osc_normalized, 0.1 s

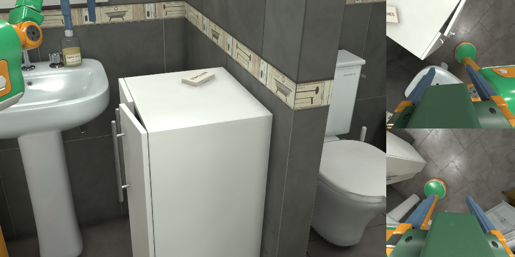R 346 -252 1098, 0 0 -100, 0 -100 0, 80. L 210 254 1170, 0 0 -100, 0 -100 0, 80. Camera 997 -604 1456, -42 78 -47, 88 47 0

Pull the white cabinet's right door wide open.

[-0.001, 0.000, 0.000, 0.000, 0.001, 0.000, -1.00, 0.000, 0.000, 0.000, 0.000, 0.001, 0.000, -0.10]
